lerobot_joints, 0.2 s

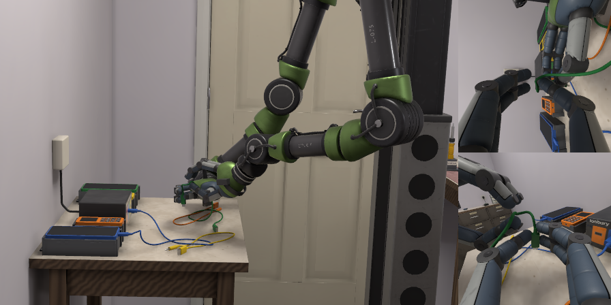R joints 13 9 37 77 -109 -43, 440 -63 914, 50 86 3, 86 -50 -8, 5, tips 0 -11 145, 12 10 146, -12 12 147. L joints -43 -21 100 -7 -39 11, 417 -54 956, 80 -57 -17, -14 10 -98, 11, tips 0 15 145, 12 -13 146, -12 -13 146. Torso joints 788. Base. Camera 393 1727 1347, -4 -98 -17, -100 3 3
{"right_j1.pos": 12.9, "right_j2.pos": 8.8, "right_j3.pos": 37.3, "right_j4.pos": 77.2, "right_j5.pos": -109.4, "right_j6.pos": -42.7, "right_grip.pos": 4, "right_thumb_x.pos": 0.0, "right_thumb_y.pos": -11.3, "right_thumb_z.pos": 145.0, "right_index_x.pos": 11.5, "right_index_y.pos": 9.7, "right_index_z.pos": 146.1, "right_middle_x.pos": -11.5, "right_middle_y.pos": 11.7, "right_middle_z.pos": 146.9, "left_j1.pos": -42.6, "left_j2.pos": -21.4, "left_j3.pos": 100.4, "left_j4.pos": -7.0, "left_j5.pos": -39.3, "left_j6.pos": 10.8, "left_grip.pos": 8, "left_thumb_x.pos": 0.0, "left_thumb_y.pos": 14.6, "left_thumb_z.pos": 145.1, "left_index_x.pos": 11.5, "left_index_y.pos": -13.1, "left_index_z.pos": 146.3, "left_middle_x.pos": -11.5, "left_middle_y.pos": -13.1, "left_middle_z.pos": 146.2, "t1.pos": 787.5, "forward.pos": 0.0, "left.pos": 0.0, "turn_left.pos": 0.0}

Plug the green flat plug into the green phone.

{"right_j1.pos": 12.8, "right_j2.pos": 8.8, "right_j3.pos": 37.4, "right_j4.pos": 77.3, "right_j5.pos": -109.4, "right_j6.pos": -42.7, "right_grip.pos": 0, "right_thumb_x.pos": 0.0, "right_thumb_y.pos": 5.1, "right_thumb_z.pos": 137.2, "right_index_x.pos": 11.5, "right_index_y.pos": -1.9, "right_index_z.pos": 141.4, "right_middle_x.pos": -11.5, "right_middle_y.pos": -3.3, "right_middle_z.pos": 140.8, "left_j1.pos": -42.6, "left_j2.pos": -22.2, "left_j3.pos": 101.1, "left_j4.pos": -7.0, "left_j5.pos": -39.2, "left_j6.pos": 10.8, "left_grip.pos": 9, "left_thumb_x.pos": 0.0, "left_thumb_y.pos": 15.9, "left_thumb_z.pos": 145.1, "left_index_x.pos": 11.5, "left_index_y.pos": -14.7, "left_index_z.pos": 146.3, "left_middle_x.pos": -11.5, "left_middle_y.pos": -14.7, "left_middle_z.pos": 146.2, "t1.pos": 787.5, "forward.pos": 0.0, "left.pos": 0.0, "turn_left.pos": 0.0}
